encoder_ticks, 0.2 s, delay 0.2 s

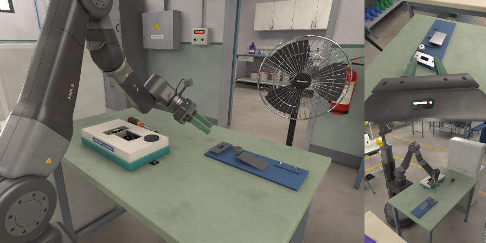R joints -18 39 96 -70 59 -54, 627 -24 90, 40 -72 -57, -87 -49 0, 43. Torso joints 319. Base. Camera 20 -451 371, 70 63 -33, 67 -74 1
1838,2492,3138,1255,2721,1432,43,319,0,0,2048

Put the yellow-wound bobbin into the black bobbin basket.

1896,2593,2970,1338,2820,1400,43,319,0,0,2048
